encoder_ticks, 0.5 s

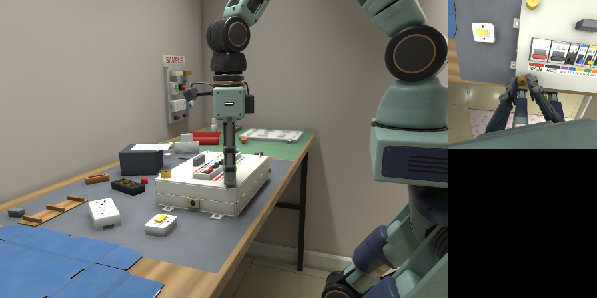R joints 15 30 45 125 -35 38 -147, 382 154 875, 0 0 -100, 37 -93 0, 23. Torso joints 340. Base. Camera 140 797 1093, 36 -90 -23, -93 -36 -2
2224,2391,2565,3474,1647,2481,379,23,340,0,0,2048

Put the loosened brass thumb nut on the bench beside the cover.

2290,2422,2650,3472,1587,2517,209,12,340,0,0,2048
